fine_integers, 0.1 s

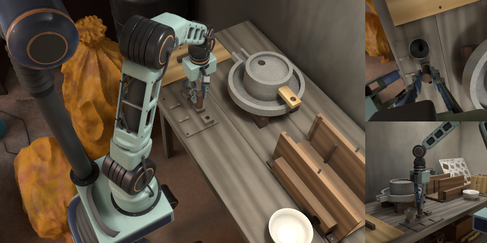R 380 229 89, 1 1 -100, 100 -1 1, 27. Base. Camera -54 -475 1070, 27 52 -81, 87 -49 -2
37978,22937,8926,22266,22148,146,2672,0,0,0

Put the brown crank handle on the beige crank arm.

37978,22938,9226,22263,22150,146,0,2,0,0
